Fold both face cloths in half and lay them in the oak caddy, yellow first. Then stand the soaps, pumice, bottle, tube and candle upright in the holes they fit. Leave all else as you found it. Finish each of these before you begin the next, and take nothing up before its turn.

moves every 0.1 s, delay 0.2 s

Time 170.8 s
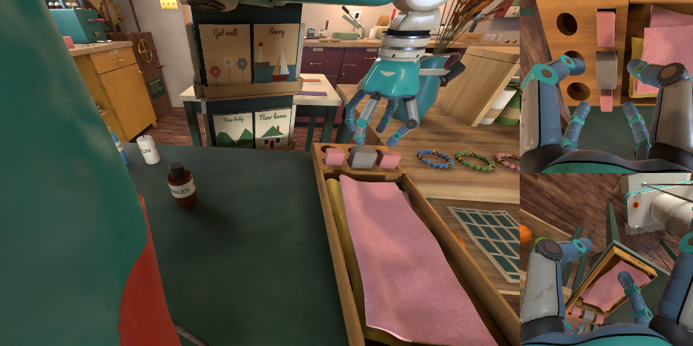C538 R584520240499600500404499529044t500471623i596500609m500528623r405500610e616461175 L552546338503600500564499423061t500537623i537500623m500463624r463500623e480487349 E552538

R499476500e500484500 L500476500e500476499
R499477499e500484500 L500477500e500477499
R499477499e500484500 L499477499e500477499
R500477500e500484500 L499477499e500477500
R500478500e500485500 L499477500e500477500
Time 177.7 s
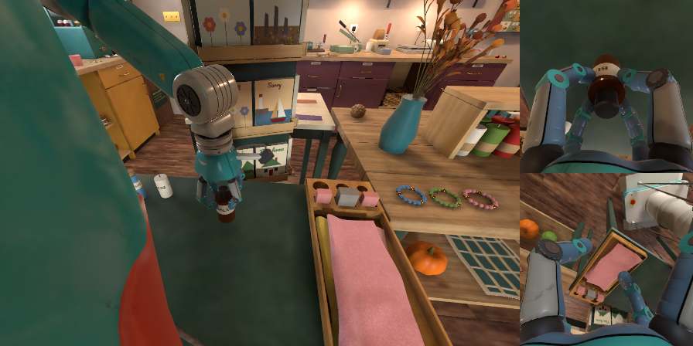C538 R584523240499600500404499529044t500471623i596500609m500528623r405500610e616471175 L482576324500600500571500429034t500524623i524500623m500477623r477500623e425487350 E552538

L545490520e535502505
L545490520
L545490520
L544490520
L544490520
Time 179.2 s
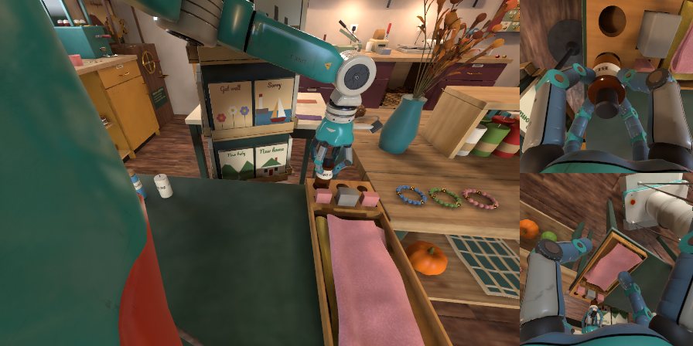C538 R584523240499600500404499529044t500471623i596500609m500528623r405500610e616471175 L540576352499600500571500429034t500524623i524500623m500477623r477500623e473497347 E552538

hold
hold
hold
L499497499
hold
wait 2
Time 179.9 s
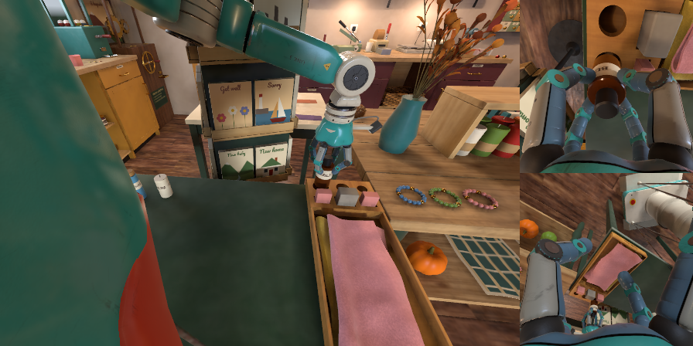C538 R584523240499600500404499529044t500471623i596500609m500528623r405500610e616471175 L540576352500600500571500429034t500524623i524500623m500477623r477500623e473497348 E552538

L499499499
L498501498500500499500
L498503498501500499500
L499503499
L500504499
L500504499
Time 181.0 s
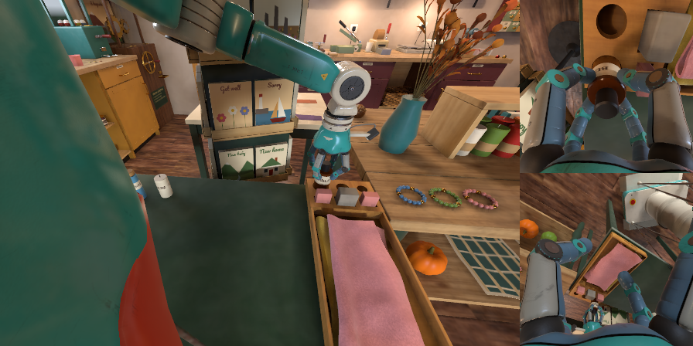C538 R584523240499600500404499529044t500471623i596500609m500528623r405500610e616471175 L540581351501600501571500429034t500524623i524500623m500477623r477500623e473499347 E552538

L499504500m499520491r520501491
L500504500m499520491r520501491
L500504499m499520491r520501491
L499504499m499520491r520501491
L499504500i481501492m499520491r520501491
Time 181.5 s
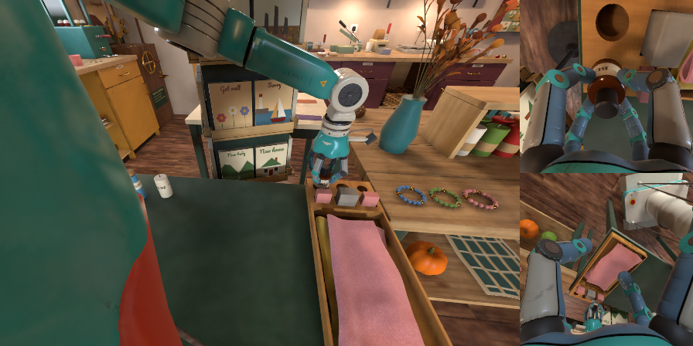C538 R584523240499600500404499529044t500471623i596500609m500528623r405500610e616471175 L540584351501600501571500429034t500524623i524500623m500477623r477500623e473500346 E552538

L499502500i481501492m499520491r520501491
L499498499i481501492m499520491r520501491
Li481501492m499520491r520501491
Li481501492m499520491r520501491
Li481501491m499520491r520501491
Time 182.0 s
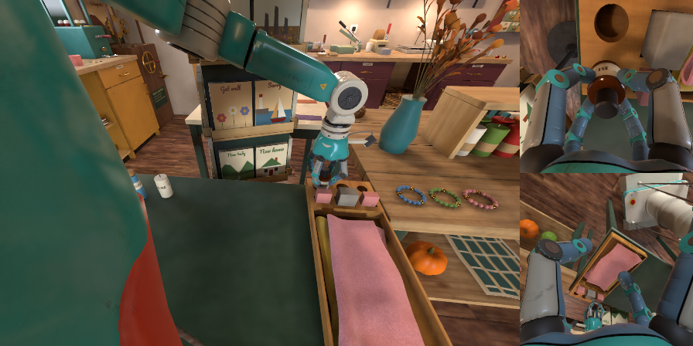C538 R584523240499600500404499529044t500471623i596500609m500528623r405500610e616471175 L540585351501600501571500429034t500524623i524500623m500477623r477500623e474501345 E552538

Li481501491m499520491r520501491
Li481501491m499520491r520501491
L499499500t500490496i487501495m499514495r514501495
L499500500t500498499i497500499m500503499r503500499
Lt500501500i501500500m500499500r499500500
L499499500t500502500i502500500m500498500r498500500
L499495500t500503500i503500500m500497500r497500500
L497487499t500504500i504500500m500494500r495500500
L493478499t500504500
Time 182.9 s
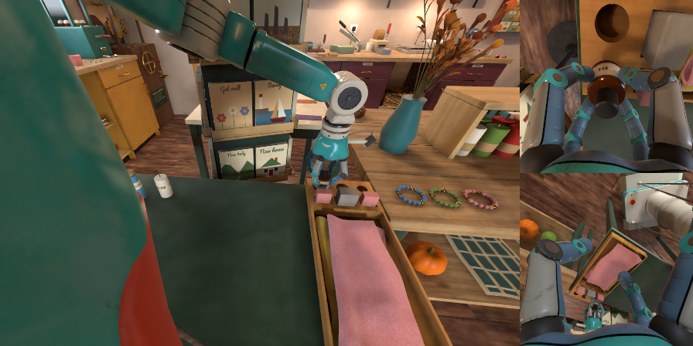C538 R584523240499600500404499529044t500471623i596500609m500528623r405500610e616471175 L540585351500600501571500429039t500527623i526500623m500475624r474500623e474501346 E552538

L481471499500501500500t500502500
L467471499m500499500
L455481499499502500500
L449491499
L448495499500502500500
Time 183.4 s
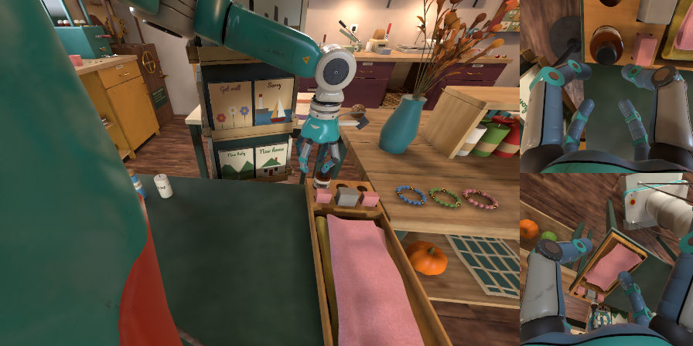C538 R584523240499600500404499529044t500471623i596500609m500528623r405500610e616471175 L529573351501600501570500428048t500531623i530500623m500470624r470500623e464494351 E552538

L448497499500502500500
L448498499500502501500
L447497499499502501500
L448497499499502500500
L448498499500502500500
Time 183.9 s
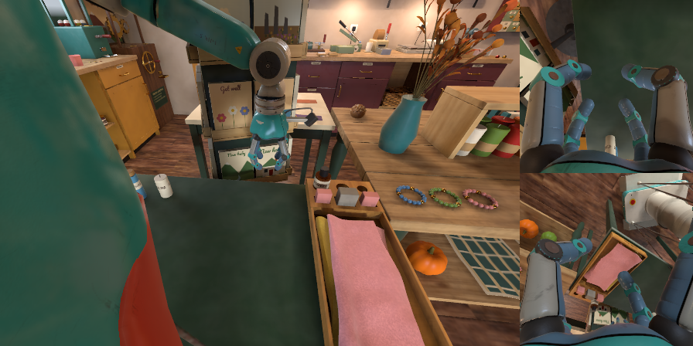C538 R584523240499600500404499529044t500471623i596500609m500528623r405500610e616471175 L501571350500600501567500426047t500531623i530500623m500470624r470500623e438486353 E552538

L448498499500503500500
L447497499
L447497499500502501500
L448497499500502501500
L448497499500502500500
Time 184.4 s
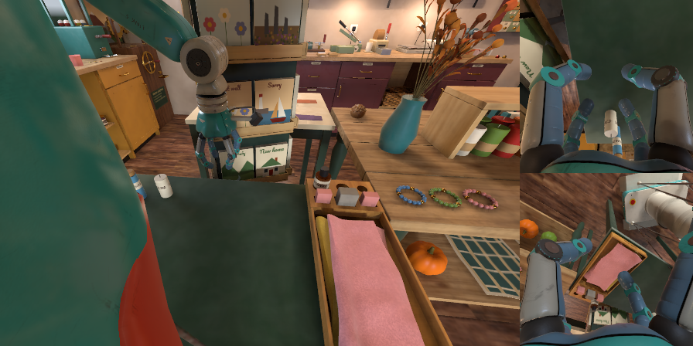C538 R584523240499600500404499529044t500471623i596500609m500528623r405500610e616471175 L472570349501600500564500423047t500531623i530500623m500470624r470500623e416473348 E552538

L447498499500502500500
L447498499499502500500
L448497500499502500500
L448497500500502500500
L449498499500502500500
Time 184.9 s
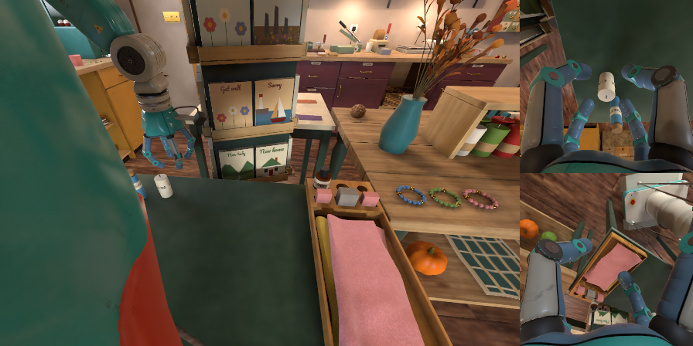C538 R584523240499600500404499529044t500471623i596500609m500528623r405500610e616471175 L444569348500600500561499421047t500531623i530500623m500470624r470500623e404457340 E552538

L451500499500502500500
L458503499500502501500
L470507500
L482508500500501500500
L492505500
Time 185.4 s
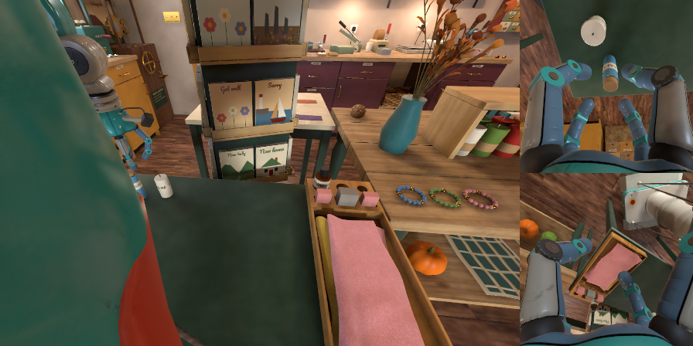C538 R584522240499600500404499529044t500471623i596500609m500528623r405500610e616471175 L419569347500600500558500418047t500531623i530500623m500470624r470500623e401447334 E552538

hold
L500499499
hold
hold
hold
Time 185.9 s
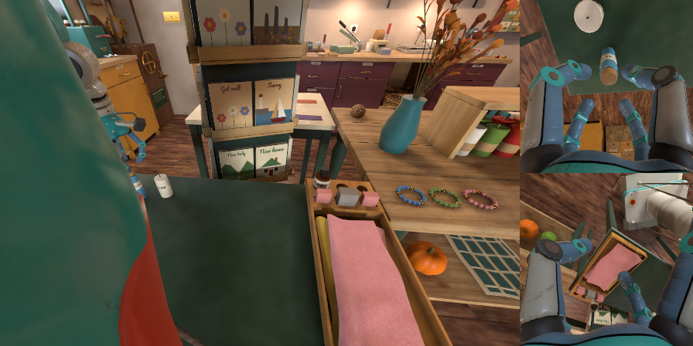C538 R584523240499600500404499529044t500471623i596500609m500528623r405500610e616471175 L415571347500600500557500418047t500531623i530500623m500470624r470500623e400448334 E552538

hold
L501499500
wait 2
L499505498t500498500i498500500m500503500r502500500
L499511497t500495500i495500500m500506500r506500500
L499515497501500500500t500495500m500506500
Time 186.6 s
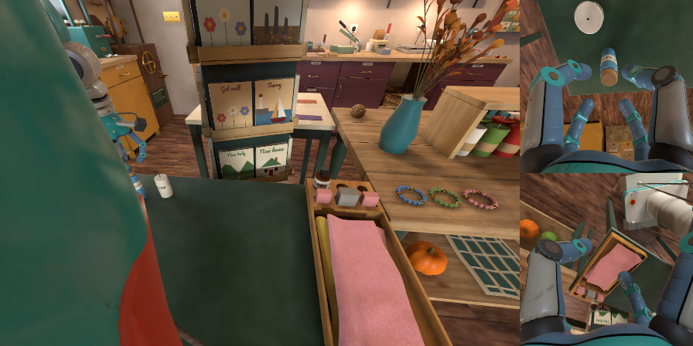C538 R584523240499600500404499529044t500471623i596500609m500528623r405500610e616471175 L416572347500600500557500418047t500531623i530500623m500470624r470500623e401448334 E552538

L499517499t500495500i495500500m500506500r506500500
L499515500t500495500i495500500m500506500r506500500
L500512500t500495500i495500500m500506500r506500500
L500506500t500495500i495500500m500506499r506500499
Lt500495500i495500500m500507499r506500499
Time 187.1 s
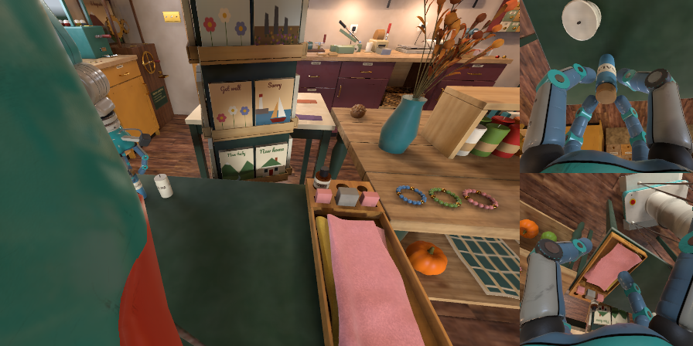C538 R584522240499600500404499529044t500471623i596500609m500528623r405500610e616471175 L416580346500600500557500418032t500523623i523500623m500478624r478500624e400455336 E552538

Lt500495500i495500500m500506500r506500500
Lt500495500i495500500m500505500r505500500
Lt500500499i494500500m500500499r500500499
Lt500496498i494500498m500507497r506500497
L500498500t500491495i487500493m500515492r514500493
L499496500t500489495i486500492m500516492r516500492
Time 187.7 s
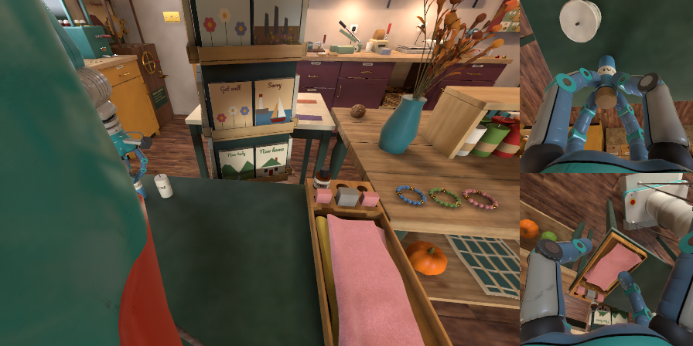C538 R584523240499600500404499529044t500471623i596500609m500528623r405500610e616471175 L416581346500600500557500418021t500518624i518500624m500483624r483500624e400457337 E552538

L499489499r515500493
L500480499i487500493r514500493
L503467499
L508458499
L521460499
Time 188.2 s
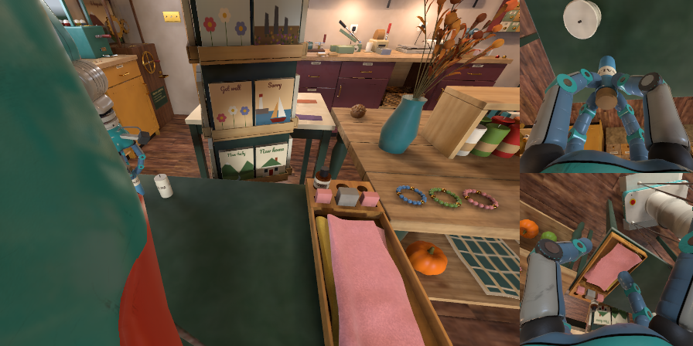C538 R584522240499600500404499529044t500471623i596500609m500528623r405500610e616471175 L416577346500600500557500418019t500517623i516500623m500485623r484500623e400453336 E552538

L534467499499500500500
L544479499
L549490500
L551495500
L551496499
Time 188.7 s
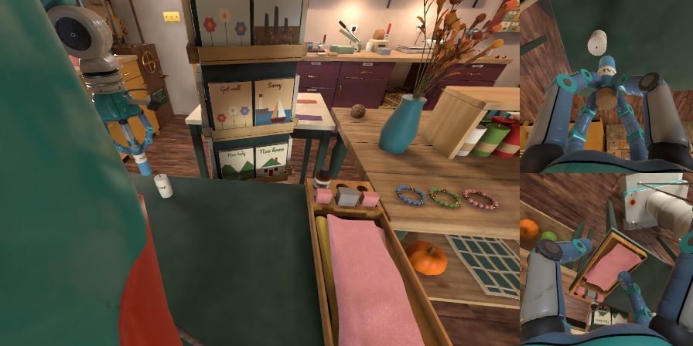C538 R584523240499600500404499529044t500471623i596500609m500528623r405500610e616471175 L430559346500600500557500418019t500517623i516500623m500485623r484500623e401440331 E552538

L551496499
L551496500
L551496500e520530521
L551496500e526530521
L552495500e527532519
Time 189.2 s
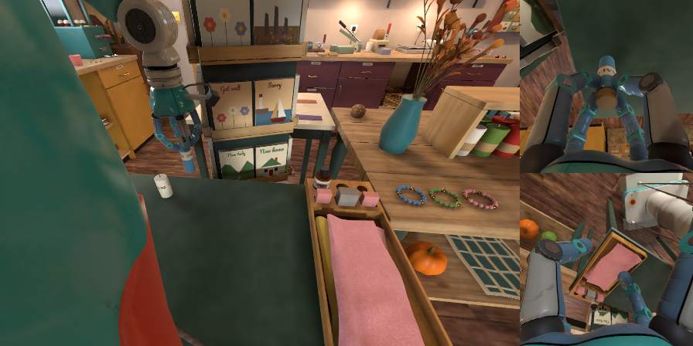C538 R584522240499600500404499529044t500471623i596500609m500528623r405500610e616471175 L458557347500600500557500418019t500517623i516500623m500485623r484500623e405455340 E552538

L551496499e532531518
L551496499e536530516
L551496499e539526514
L550497498
L551495499m499514493
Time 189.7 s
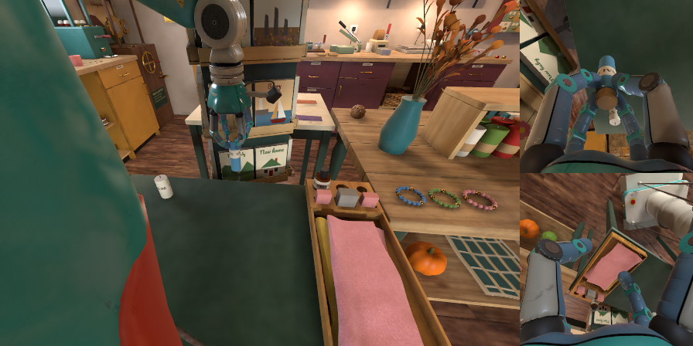C538 R584523240500600500404499529044t500471623i596500609m500528623r405500610e616471175 L487556348500600500557500418019t500517623i516500623m500485623r484500623e421472350 E552538

L551495500
L551495499
L551496499m499514493
L551496499m499514493
L551496499m499514493
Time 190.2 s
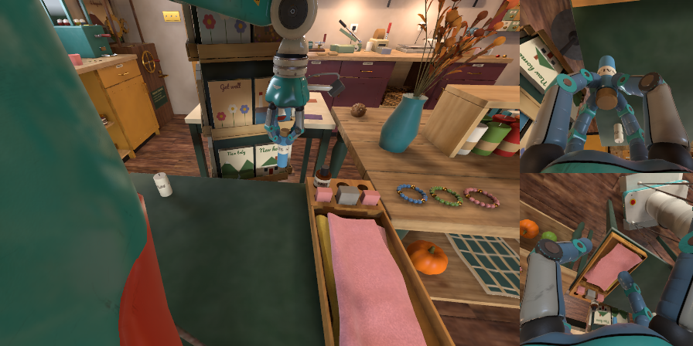C538 R584521240499600500404499529044t500471623i596500609m500528623r405500610e616470175 L515554348500600500557500418019t500517623i516500623m500485623r484500623e445481355 E552538

L550495499500500499500m499514493
L550495499i486500492m499515492r515500492
L550496499t500489494i484500491m498517491r517500491
L549500499t500487494i482500490m498519490r519500490
L545505499t500487493m498520489r520500489
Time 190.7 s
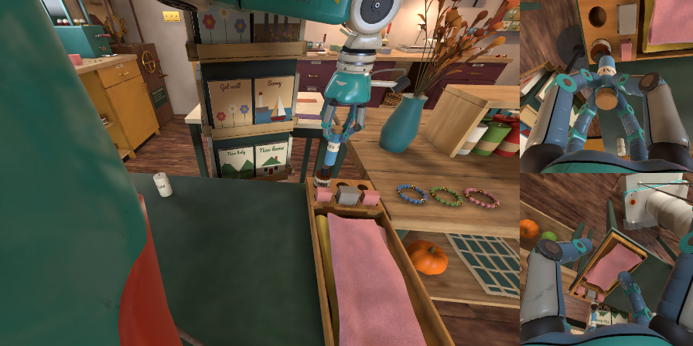C538 R584521240499600500404499529044t500471623i596500609m500528623r405500610e616470175 L543552349500600500557500418019t500517623i516500623m500485623r484500623e472486351 E552538

L535514500m498520489
L525522500m498519489
L514527500m498519489
L507527500m498519489
L502524500m498519489
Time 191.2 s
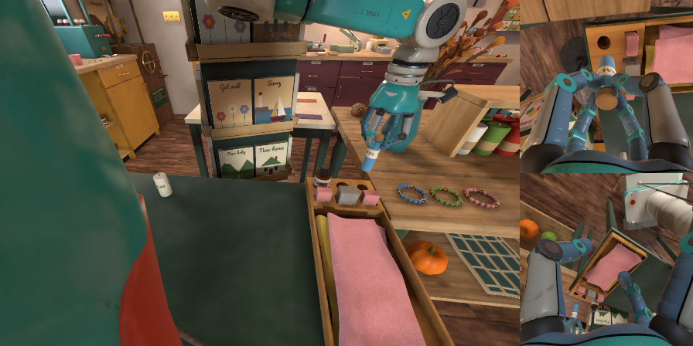C538 R584521240499600500404499529044t500471623i596500609m500528623r405500610e616470175 L565559349500600500557500418018t500517623i516500623m500485623r485500623e495490339 E552538

L500519500m498519489
L499510500m498519489
Lm498519489
Lm498519489
Lm498519489
